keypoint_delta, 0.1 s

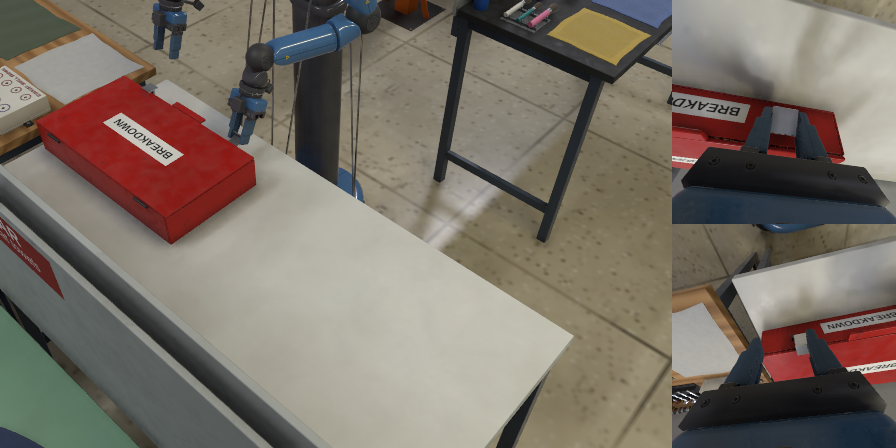R -458 1136 1769, -20 96 -22, 74 0 -68, 60. L -231 1227 1498, -28 90 -32, 76 0 -65, 34. Base. Camera 1305, 2 72 69, 100 -3 0

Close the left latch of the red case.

R500500501500500499500500499 L497491497496499501503499495 B500500500
